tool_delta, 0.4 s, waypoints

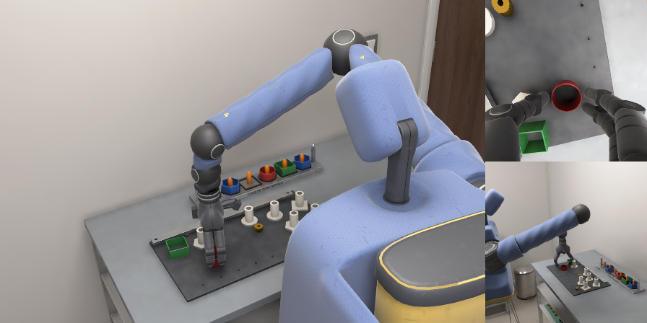R -134 973 1190, 0 100 -1, 16 -1 -99, 59, tips 0 -42 177, 15 40 178, -15 40 178. Base. Camera 1822, -3 50 87, 100 6 0

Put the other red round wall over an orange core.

R501500508500500500486t500506500i500494500m500492500 B500500500
